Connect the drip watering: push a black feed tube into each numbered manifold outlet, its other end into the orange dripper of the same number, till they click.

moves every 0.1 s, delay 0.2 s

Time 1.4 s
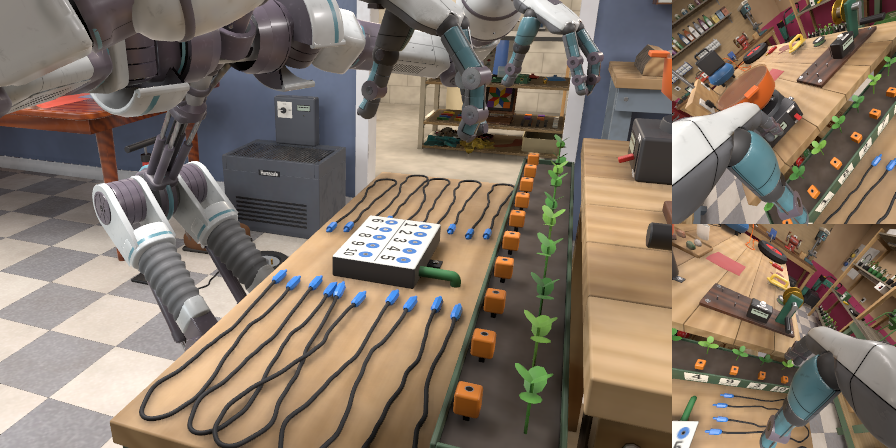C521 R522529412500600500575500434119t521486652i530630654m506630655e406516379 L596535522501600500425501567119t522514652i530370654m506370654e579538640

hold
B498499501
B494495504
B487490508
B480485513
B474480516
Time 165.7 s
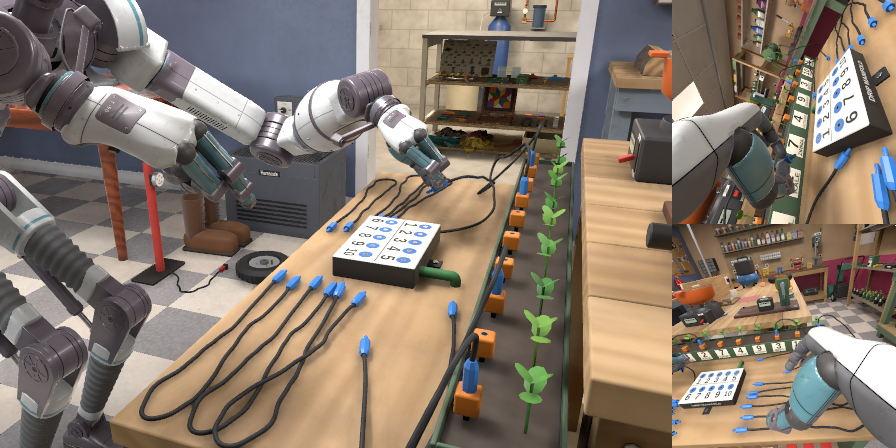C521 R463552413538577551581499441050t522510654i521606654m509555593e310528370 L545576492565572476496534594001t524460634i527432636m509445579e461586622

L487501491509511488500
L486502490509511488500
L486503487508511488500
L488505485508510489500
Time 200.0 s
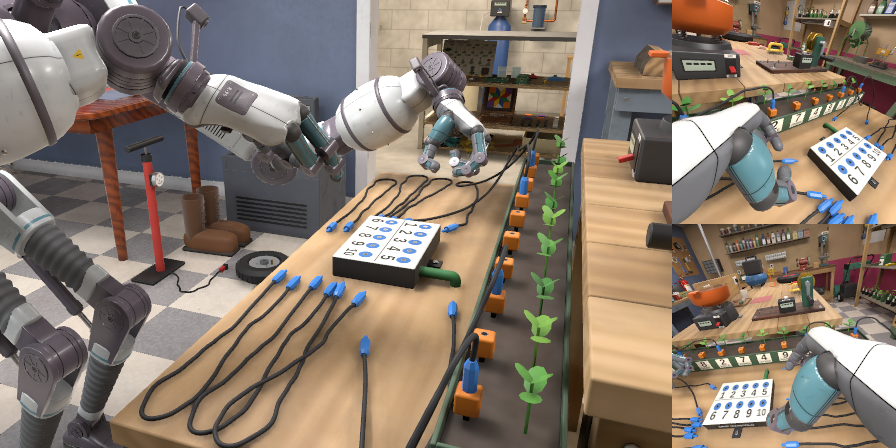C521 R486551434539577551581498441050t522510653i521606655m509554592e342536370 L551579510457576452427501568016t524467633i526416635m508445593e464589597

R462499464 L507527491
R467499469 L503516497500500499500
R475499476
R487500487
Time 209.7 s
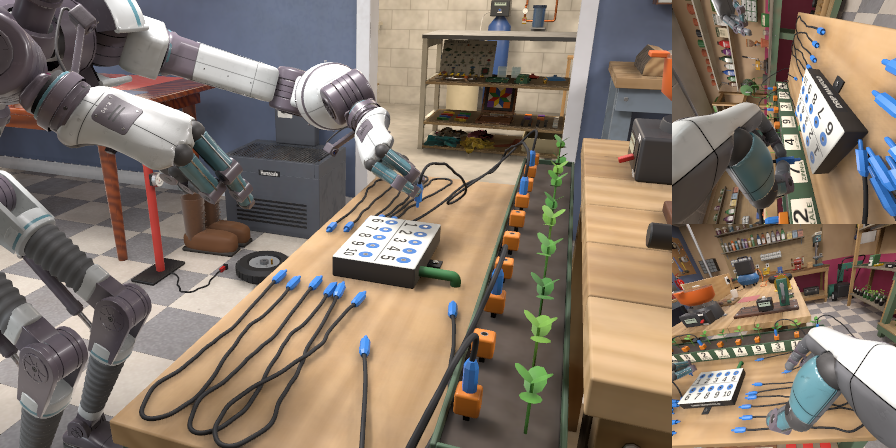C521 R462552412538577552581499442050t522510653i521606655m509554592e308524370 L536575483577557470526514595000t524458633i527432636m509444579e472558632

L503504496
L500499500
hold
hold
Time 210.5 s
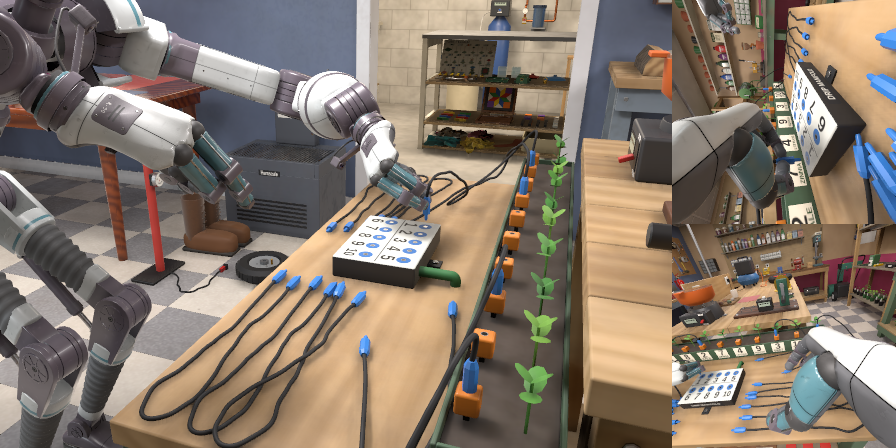C521 R462552412538577552581499442050t522510653i521606655m509554592e308524370 L539580479578555470528513595000t524458633i527432636m509444579e473559629

L500505500501501500500
L500505500
L500504500
L500504500
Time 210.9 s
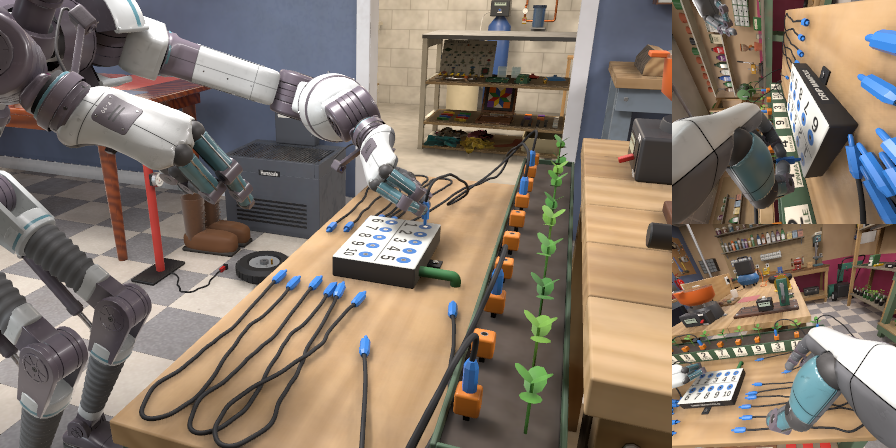C521 R462552412538577552581499442050t522510653i521606655m509554592e308524370 L539582479577555470529512595000t525458633i527432636m509444579e473559629

L500503500
hold
Lt501493497i501506496
Lt502491496i502508495
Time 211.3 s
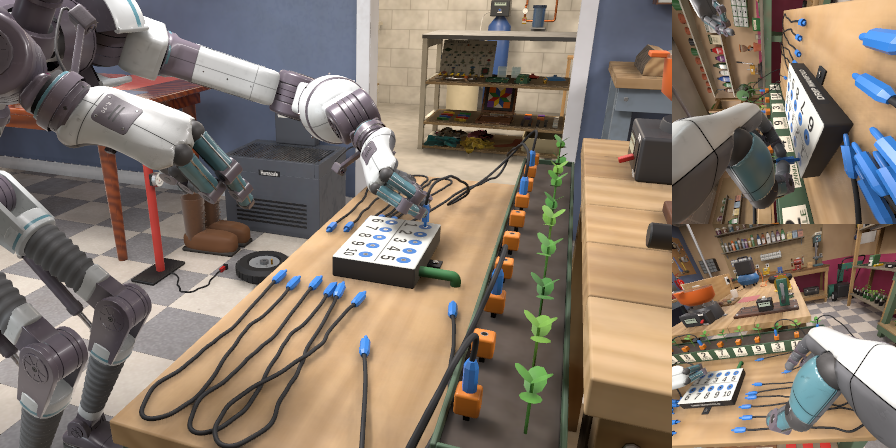C521 R462552412538577552581499442050t522510653i521606655m509554592e308524370 L539583479577555469529512595000t525458633i527432636m509444579e473559629

Lt502490496i502509495
Lt502487494i502512493
Lt503480491i504517489
L501503499t503479489i504519487
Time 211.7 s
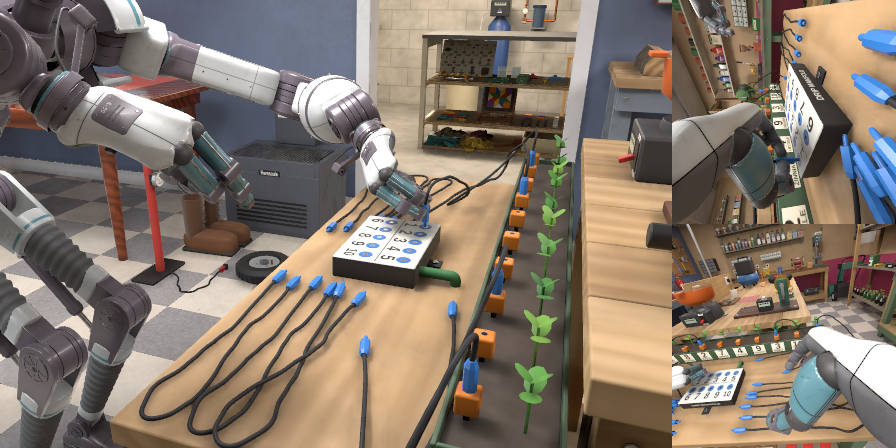C521 R462552412538577552581499442050t522510653i521606655m509554592e308524370 L538583479577555469529512595000t525458633i528432635m509444579e473560629

Lt503478489i504520487
L500504499500500501500
L501506500498500502500
L501508500497500503500
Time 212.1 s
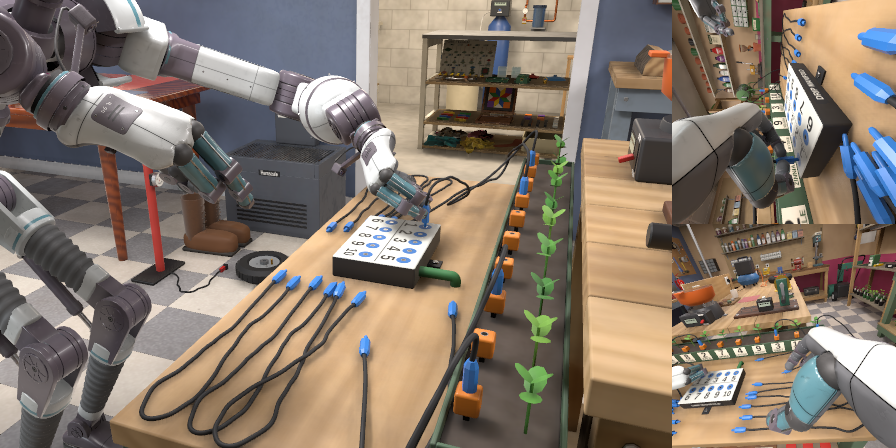C521 R462552412538577552581499442050t522510653i521606655m509554592e308524370 L539583479577555470529512595000t525458633i528432636m509444579e473560628

hold
hold
hold
hold
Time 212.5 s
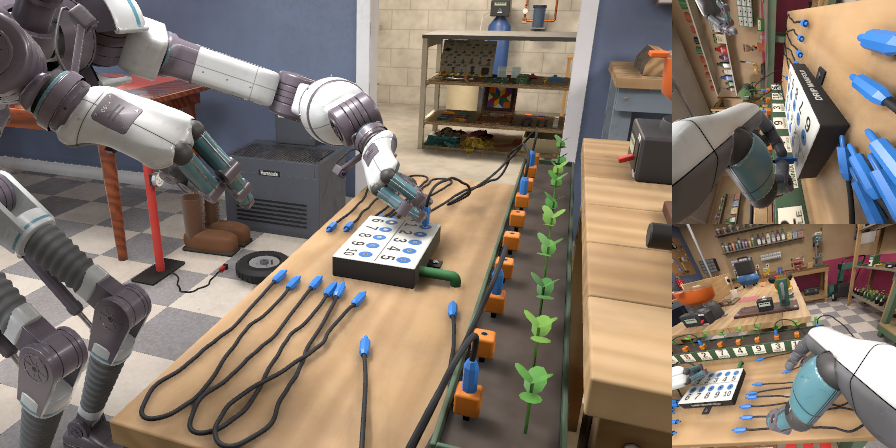C521 R462552412538577552581499442050t522510653i521606655m509554592e308524370 L539584479576557468529515595000t524457633i528432636m509444579e472560629

L500506499498500501500t505476487i505524483
L500508499496500503500t506472483i506527479
L500510499496500503500t506471482
L500512499496500503500t507471482
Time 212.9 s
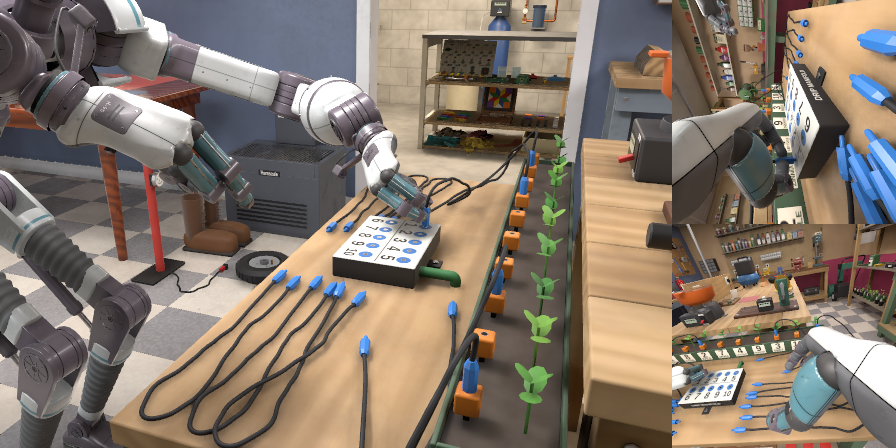C521 R462552412538577552581499442050t522510653i521606655m509554592e308524370 L539585479576557467529516594000t523457633i528432636m509444579e472560629

L500514499496500504500i507528478
L500515498496500504500t506471482i507528479
L500517498496500504500
L500516498496500504500
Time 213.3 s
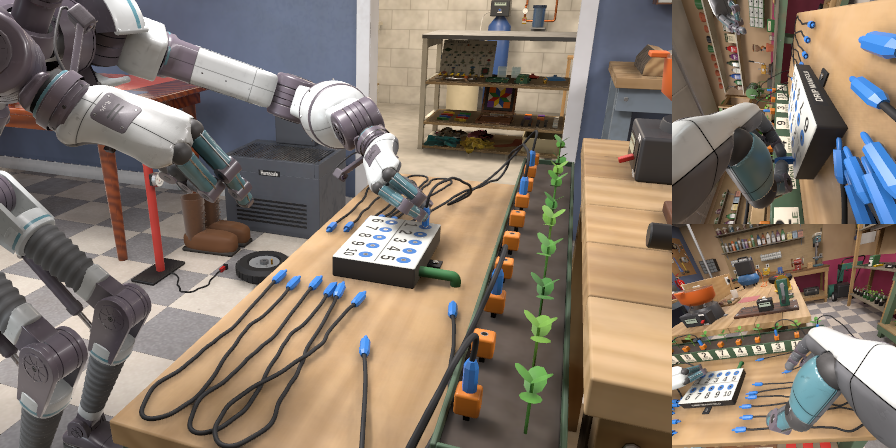C521 R462551412538577552581499442050t522510653i521606655m509554592e308524370 L539585479573558464528523593000t523457633i527431636m509444579e471561631

hold
hold
hold
L501507499t504485492i503516490
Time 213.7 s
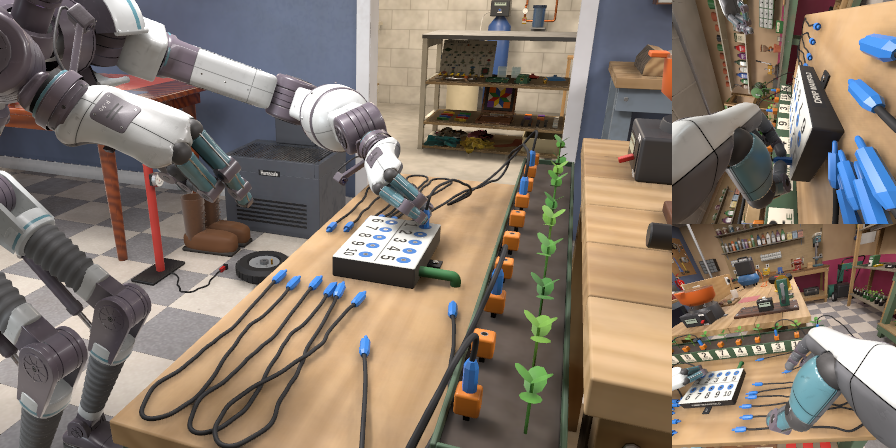C521 R462551412538577552581499442050t522510653i521606655m509554592e308524370 L539586479571559461527528592000t520456633i527431637m509444579e470562631

L501502501t501500500i500501500
L501501501t500501500i499500500
L500500502i499499500
L499498503t500501500i500499500
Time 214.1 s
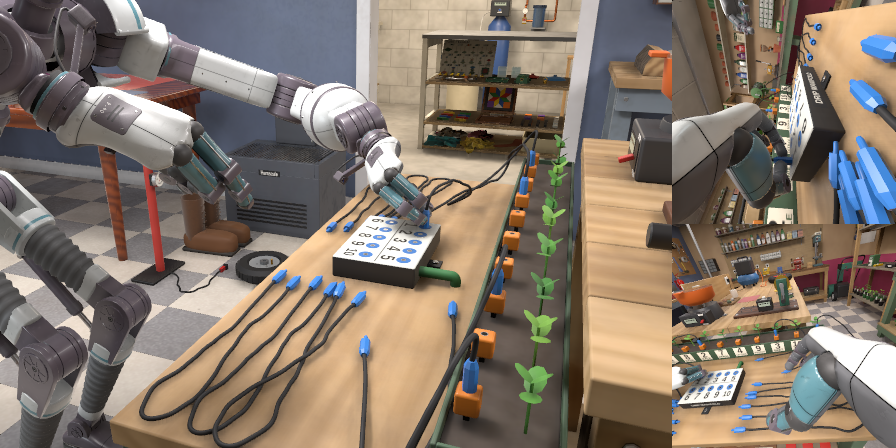C521 R462552412538577552581499441050t522510653i521606655m509554592e308524370 L539586479570559461527528592000t520457633i528431637m509444579e471562631

L498496503t500502500i500499500
L494493504t500505500i499495499m500500501
L490490507t502507500i498490498m500501506
L487484512t503510501i498487497m500502509
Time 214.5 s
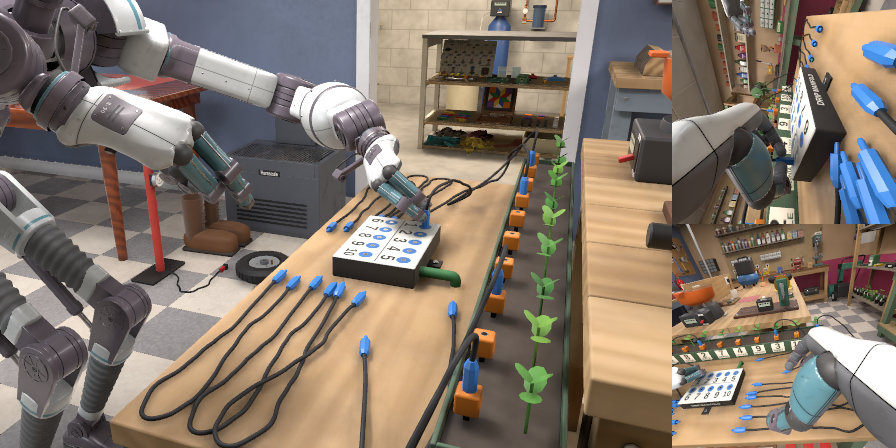C521 R462552412538577552581499442050t522510653i521606655m509554592e308524370 L538585480570559461527529592002t520459633i527428638m509444579e470562632

L486480517t503510502i499489499m500501509
L490480523496496504500t502511502i499492500m500500507
L496484525493492508500t500510504i499492500
L502490525491489510500t497510510i498491506m500500503
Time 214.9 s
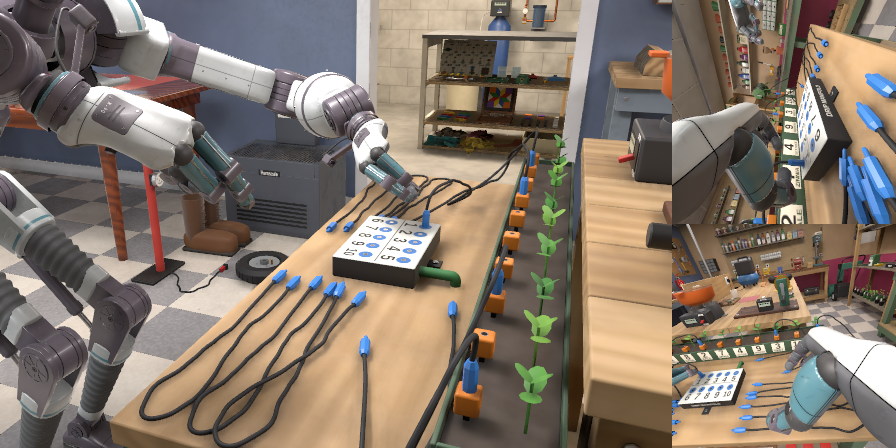C521 R462552412538577552581499442050t522510653i521606655m509554592e308524370 L532578486571559461526529592020t523470634i525414635m509446589e468560638

L506492522491488510500t496510514i497491511
L508495521491488511500t499508512i497490515
L508496519490488510500t502509508i498491512
L509498519490488510500t502505504i500494507
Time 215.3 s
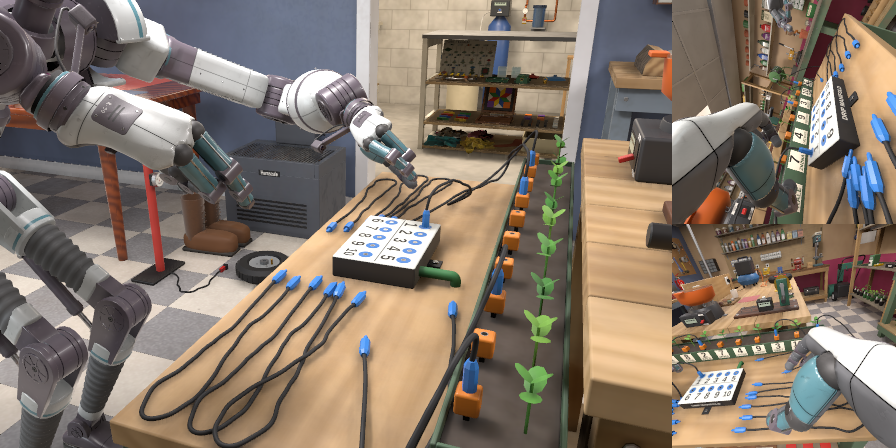C521 R462552412538577552581499442050t522510653i521606655m509554592e308524370 L533574497567565464506544590040t520484647i522402645m509446593e462565645

L509498518490488510500t502502502
L509497518491488510500t501500501
L508498518491488510500
L508498518491488510500t498500500
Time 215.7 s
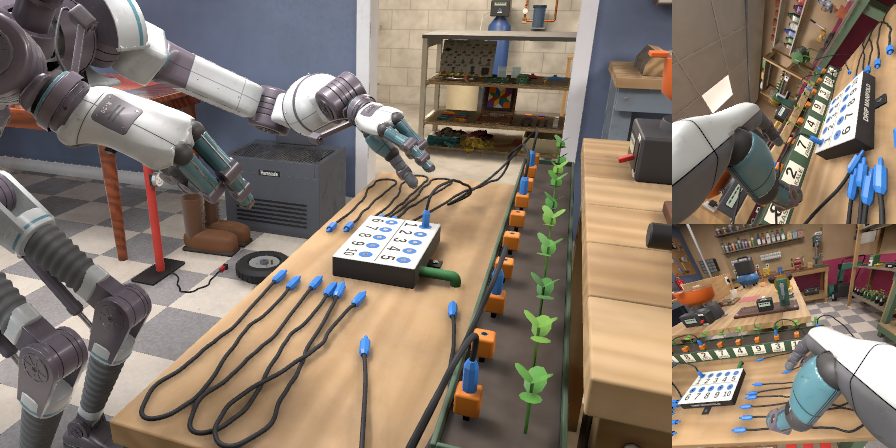C521 R462552412538577552581499442050t522510653i521606655m509554592e308524370 L537573505562570465482556581050t523490653i522394654m509446593e456573648

L508499518491488510500
L508499518491488510500
L508500519491488510500e489515499
L508501519491487510500e489514498
